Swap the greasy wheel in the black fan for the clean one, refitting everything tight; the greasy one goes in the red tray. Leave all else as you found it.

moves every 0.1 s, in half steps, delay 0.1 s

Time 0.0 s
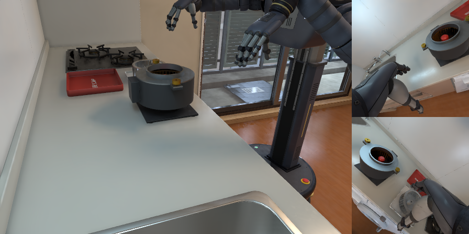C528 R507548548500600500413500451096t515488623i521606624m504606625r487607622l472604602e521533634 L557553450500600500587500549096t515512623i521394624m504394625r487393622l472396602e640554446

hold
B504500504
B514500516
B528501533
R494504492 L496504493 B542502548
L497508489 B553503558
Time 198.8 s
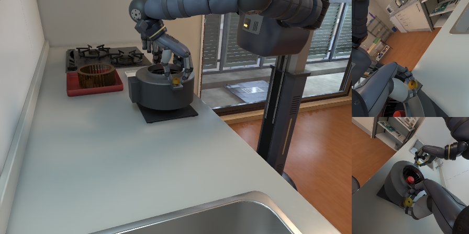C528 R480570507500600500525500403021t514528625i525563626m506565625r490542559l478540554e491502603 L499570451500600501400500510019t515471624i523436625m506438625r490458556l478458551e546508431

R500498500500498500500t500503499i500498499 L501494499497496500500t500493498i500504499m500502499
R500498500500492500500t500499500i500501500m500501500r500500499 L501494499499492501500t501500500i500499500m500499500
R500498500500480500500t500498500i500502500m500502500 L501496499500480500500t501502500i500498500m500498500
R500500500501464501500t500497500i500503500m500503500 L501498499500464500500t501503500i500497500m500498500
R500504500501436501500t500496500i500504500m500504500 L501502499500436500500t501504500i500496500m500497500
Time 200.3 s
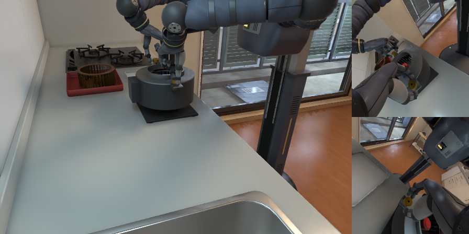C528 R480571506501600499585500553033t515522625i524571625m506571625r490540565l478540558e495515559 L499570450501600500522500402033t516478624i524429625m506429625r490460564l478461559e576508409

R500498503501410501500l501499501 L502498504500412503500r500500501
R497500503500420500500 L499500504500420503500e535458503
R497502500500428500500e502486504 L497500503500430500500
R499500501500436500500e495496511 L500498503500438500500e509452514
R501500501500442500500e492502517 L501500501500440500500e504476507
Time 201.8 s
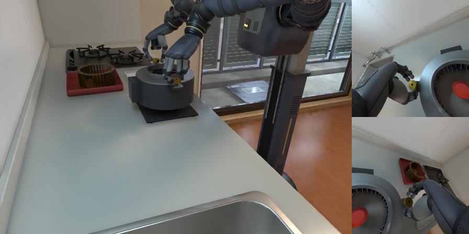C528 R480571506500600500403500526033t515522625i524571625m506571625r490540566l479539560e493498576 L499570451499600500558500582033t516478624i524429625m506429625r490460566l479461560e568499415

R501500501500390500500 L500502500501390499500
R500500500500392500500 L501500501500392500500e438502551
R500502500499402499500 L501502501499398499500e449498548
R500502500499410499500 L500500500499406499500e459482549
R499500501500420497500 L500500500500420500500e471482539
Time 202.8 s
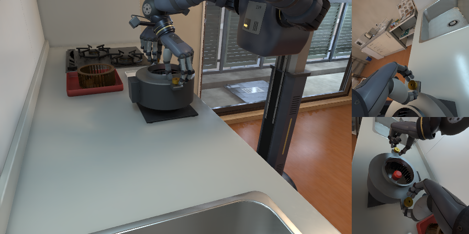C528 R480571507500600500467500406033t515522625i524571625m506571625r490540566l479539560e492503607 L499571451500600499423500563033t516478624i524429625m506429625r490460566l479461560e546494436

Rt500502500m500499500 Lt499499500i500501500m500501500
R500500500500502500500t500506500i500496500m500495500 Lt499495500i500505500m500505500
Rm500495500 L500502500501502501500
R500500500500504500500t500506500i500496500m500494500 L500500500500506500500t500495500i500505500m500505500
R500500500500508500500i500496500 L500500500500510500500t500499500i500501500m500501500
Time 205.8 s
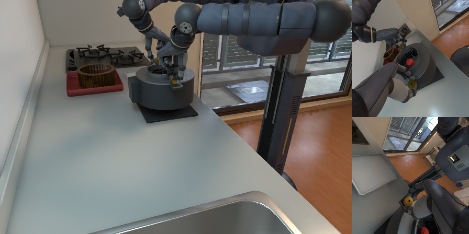C528 R480571506500600500579500561019t514530624i524565625m506563625r490543556l478542551e496513557 L499571451500600500531500405019t515470624i524436625m506436625r490457556l478458551e579520407

R501498501499612501500e468506599 L501498501500612500500t501482494m500508497
R501498501497612500500 L501498501499612499500t502481494i498510497e407490555
R501498501497612500500 L501500501499612499500
R503498503497612500500 L501498501497612500500e431480556
R503498503499612501500 L504498501499612501500t501482494e441452554
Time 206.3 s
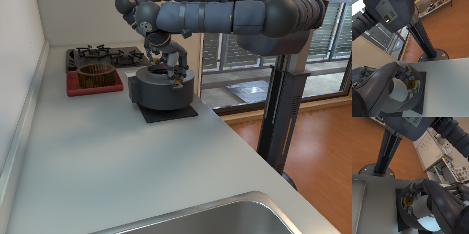C528 R480571506500600501589501455019t515530624i524565625m506563625r490543556l478542551e489512587 L499571451500600501428501431019t515471624i524436625m506437625r490457556l478458551e552519422

R503498500499610501500 L503498500499610501500e455436551
R503498500497594500500 L503498500497594500500e469452539
R503498500497570500500 L503498500497572500500
R503498500497540500500 L501498499500542500500
R504498498499516501500 L503498497500518500500
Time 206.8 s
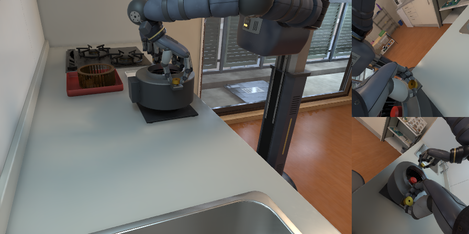C528 R480571507501600501532501405019t515530624i524565625m506563625r490543556l478542551e491502601 L499571451500600500400500502019t516471624i524436625m506438625r490457556l478458551e546510430

hold
L501498499
Rt503519494i499490497m500493497 Lt500485496i499508498m500505498
R503498500500496500500t501508498i499496499m500497499 L501498499499496501500t500494498i499503499m500502499
R503498500500492500500t500499500i500501500m500501500 L501498499499492501500t500501500i500499500m500499500
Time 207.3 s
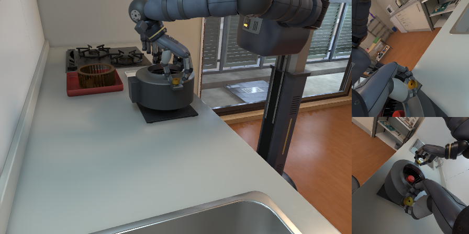C528 R480571507500600500525500403019t515530624i524565625m506563625r490543556l478542551e492500602 L499571451500600500400500510019t515471624i524436625m506437625r490457556l478458551e545510430

R503498500500478500500t500498500i500502500m500502500 L501498499500478500500t500502500i500498500m500499500
R503498500500462500500t500497500i500503500m500503500 L501500499500462500500t500503500i500497500m500498500e507502493
R501500499500434500500t500497500i500504500m500503500 L501500499500434500500t501503500i500496500m500496500
R499500499500406500500t500495500m500504500r500500503l500499502 L501500499500408500500t501504500i500496500m500494500r500502503l501502502e527506471
R500502497500392500500r500499504l500498505 L501502499500394500500r500503504l501503503
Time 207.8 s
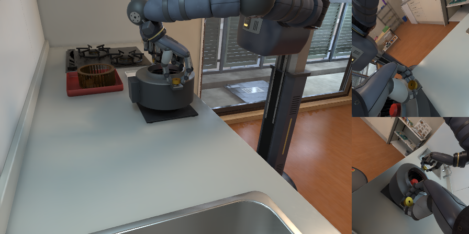C528 R480571507500600500552500415026t514526624i524569625m506567625r490543556l478542551e489507598 L499571451500600500402500480027t515475624i524432625m506434625r490457556l478458551e547511428

R501500499500390500500t501498500r500498507l500499504 L500500497500390500500t500501500r500502506l500502505e558506450
R503500500501390501500m500501500 L501500499501388501500i500499500l500501504e568500446
R503498500501390501500r500501503l500500502 L501498501501388501500
R501498499501388501500r500500502 L503498503501390501500r500500502l501500502e589494446
R500500500501388501500r500500502 L503498500499390501500r500500502
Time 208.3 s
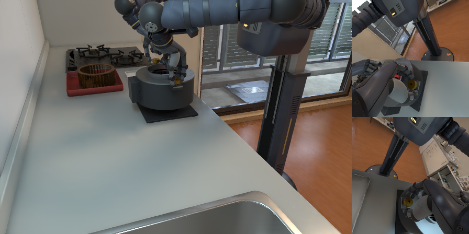C528 R480571506500600499600500497032t515523624i524570625m506570625r490541563l478540556e490515572 L499571451501600500464500407033t515477624i524429625m506429625r490460562l478461557e562512416

R499500501501390501500r500499502l501500502 L503498500499390501500r500500502l501500502e595484460
R499500501501390501500e532466440 L501498501500390503500r500500502
R499498501503398503500 L500498503500400503500l500500501
R500498503503410503500l500499501 L502498504500410503500r500500501e554468493
R499500501500418500500 L500500503501418501500e534450505
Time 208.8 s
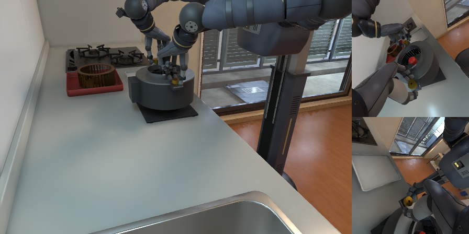C528 R480571506500600500557500582033t515523624i524570625m506570625r490540566l479540559e498511554 L499571450501600499558499419033t515477624i524429625m506429625r490460565l479461559e584507407

R497502503500428500500e497490509 L499500504501428501500
R499500501500436500500e492500517 L500498503500436500500e509458511
R500500500500438500500e489506520 L500500503500438500500e504484504
R500498500499436501500e488500524 L501500501500436500500e496510499
R501500499499432501500e495472523 L500500500500430500500e489526495
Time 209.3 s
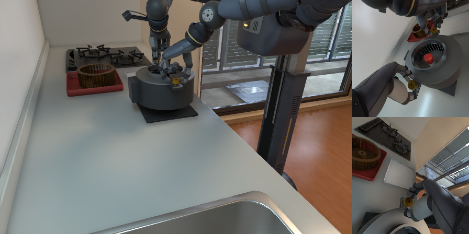C528 R480571507500600500488500599033t515523624i524570625m506570625r490540566l478539559e496508558 L500571451500600500597500476033t515477624i524429625m506429625r490460566l479461559e590498408

R500498500500430500500e506442520 L499498499500426500500e477534495
R500498500500420500500 L499498499500416500500e460528501
R499500501500404500500 L499500499500402500500
R500502503500394500500 L496500502499392501500
R499500504500392500500 L496498504497390500500
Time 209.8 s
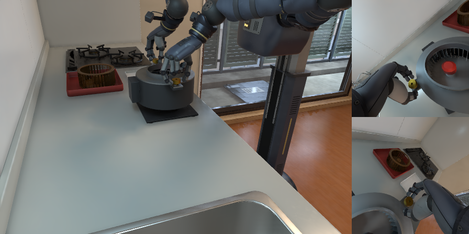C528 R480571506500600500429500570033t515523624i524570625m506570625r490540566l478539559e496499565 L500571450500600501591499542033t515477624i524429625m506429625r490460566l479461559e581503409

R500500503500392500500 L499500504499390499500e401480555
R500498500500390500500 L501500501501388499500e408478562
R501500499500390500500 L501500499500388497500e418484563
R500500500499390499500 L500500500499388499500
R499500501499396499500 L500500503499394499500e442496553
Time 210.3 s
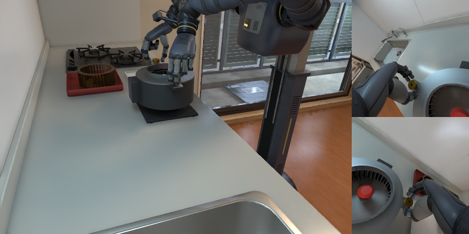C528 R480571506500600500403500478033t515523624i524570625m506570625r490540566l478539559e493495587 L499571451499600501513499599033t515477624i524429625m506429625r490460566l479461559e558498422

R499500501499406499500 L501502501500406497500e456482549
R501500501500414500500 L501498499500414500500e467480543
R500500500500426500500 L501500499500424500500
R499500499499440499500 L500500500500438500500e481492526
R497500497499464499500 L499500499500464500500e489480523
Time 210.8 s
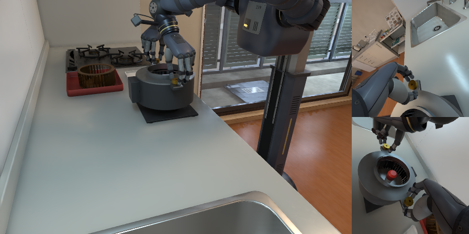C528 R480571507500600501457500410033t515523624i524570625m506570625r490540566l478539559e492500606 L500571451500600500430500571033t515477624i524429625m506429625r490460566l479461559e546496435

L499498499
R501500501500498500500
hold
Rt500503500i500498500m500497500 Lt500497500i500503500m500503500
Rt500505500i500496500m500495500 Lt500495500i500505500m500505500
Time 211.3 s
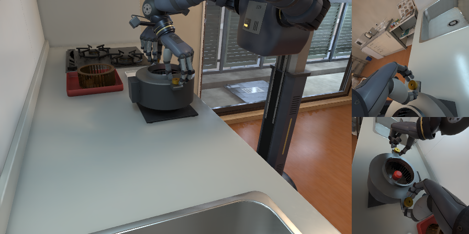C528 R480571507500600500467500406033t515523624i524570625m506570625r490540566l478539559e492501607 L500571451500600499423500564033t515477624i524429625m506429625r490460566l479461559e546494436

R499500501500502500500
R499500501500504500500t500504500i500496500m500495500 L500500500500504500500t500499500i500505500m500505500
R500500500500508500500t500504500i500496500 L500500500500508500500t500498500i500501500m500501500
R501500499500518500500t500503499i499500500m500499499 L500500500500518500500t500491498i499503499m500503499r500500498l500499499
R500500500500532500500t501512497i499496499m500495498r500500498l501501498 L500500500500532500500t501482495i499506498m500506497r500500497l501500497e508486500
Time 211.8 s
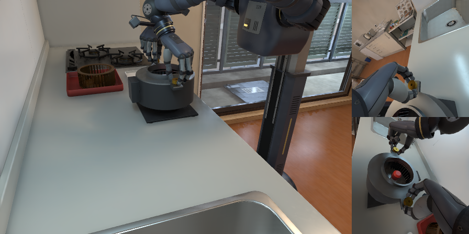C528 R480571507500600500464500407022t515528625i524565625m506565626r490540566l478539559e492501607 L499571451500600500425500566024t516474624i524435625m506435625r490460566l479461559e546494436

R501500501500556500500t502521493i499492498m500491496r500500497e498496479 L503500500500556500500t502477492i499509497m500509496r500500497l501500497
R501498499501576501500t503522492i499490497m500490496r500500497l501500497 L503498500500576500500t501479493i499509497r500500497l501499497
R501498496500590500500t503522492i498487496m500489496r500500497l500500498 L501498499500590500500t501478493i498511497m500510496r500500497l501500497
R500498497500602500500r500500497l500500498 L501500496500602500500r500500497l500500498
R500498497500610500500r500500497l500500498 L501500499500608500500r500500497l500500498e561500444
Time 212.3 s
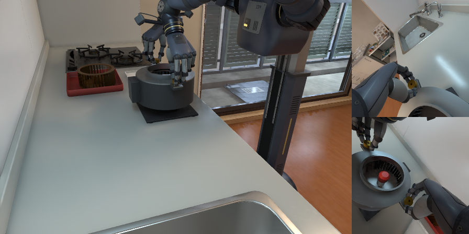C528 R480571507500600500420500439019t515530624i524565625m506563624r490540562l479539556e492498599 L499571451500600500471500596020t516471624i524436625m506436624r490460561l479461555e551490433

R500498497501612501500m499490496r500500497l501501498 L501500499500610500500r500499497l500499498
R500498497501612501500e514496395 L500500497501610499500e583532424
R500498497500612500500i498490497r500501497l500501498 L500500497501610499500
R499498499501614499500 L500500500501610501500t500478492r499499498l500499499
R499498499501614499500t505521493m500491497l500500498 L500500500501612501500e599556439
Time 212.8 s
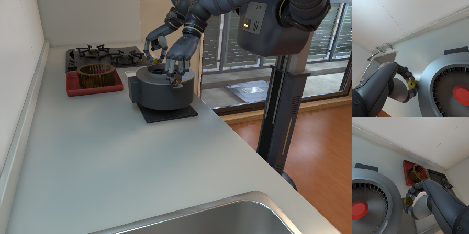C528 R480571507500600499406500535018t514530624i524564625m506563625r490541558l479541553e494498574 L500571451501600500565499576019t517471624i523436625m506437624r490459558l479460552e570495417

R500498500501606499500e518518432 L500500500501606501500
R500498500500594500500t505520494r499501499l500501499e511528450 L500500500501594501500m499510496r500498499l500499499
R500498500500584500500t505519494i498490497m500492496e500554467 L500500500500584500500
R499498501499578499500t504518494i498490497r500502499e501542476 L499500501500576500500
R499500501499574499500t504516495i498491497m500493497e509512476 L500500500500572500500t500482495i499510497m500508497
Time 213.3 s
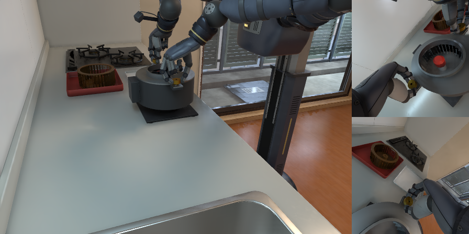C528 R480571506499600500470500595019t515530624i524565625m506563625r490542556l478542551e496507559 L500571451500600500600500495019t516470624i523435625m506436624r490457556l478458551e589504406

R499498501500572500500r500501500e512498476 L500498500501570501500t499484496i500509498m500506498e503536491
R499498501500572500500t504518494e509500481 L499500501500572500500e493556490
R499498501499576499500t503519494i499490497m500492497e505504489 L499500501500578500500t499486496i499508498e480564492
R499498501499582499500t503520493i498489496 L500500500500582500500i499507498m500506498e466558501
R499498501499592499500t503521493 L500500500500592500500
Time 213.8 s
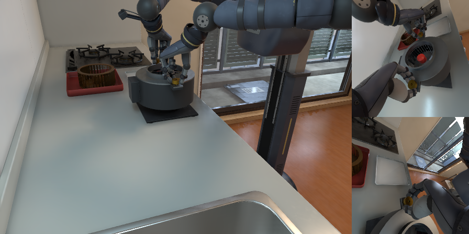C528 R480571506500600500543500590019t516530624i524565625m506563625r490543556l478542551e498510553 L499571451500600500570500429020t515471624i524436625m506436625r490457556l478458551e587517405

R500498503499602499500e476536535 L500500500500604500500t500485495
R500498503500608500500m500491496 L500500503500612500500
R500498503500612500500t503522492i499488496 L500500503500612500500
R501498501499612501500 L501500501499612501500e404504547
R501498501497612500500t504523492e471504610 L501500501497612500500t501483495i498509497m500508497e405484554
